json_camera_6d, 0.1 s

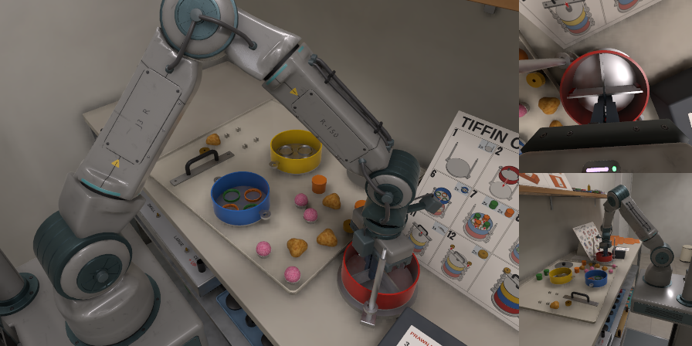R 210 180 726, 5 76 64, 38 58 -72, 2. Base. Camera 668, -5 -76 -64
{"arm": {"position": [0.210, 0.180, 0.726], "rotation": [0.925, -0.279, 0.257, 0.376, 0.581, -0.722], "gripper": 0.002}, "base": [0.000, 0.000, 0.000]}

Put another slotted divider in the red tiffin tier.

{"arm": {"position": [0.210, 0.183, 0.729], "rotation": [0.925, -0.280, 0.257, 0.377, 0.580, -0.722], "gripper": 0.000}, "base": [0.000, 0.000, 0.000]}
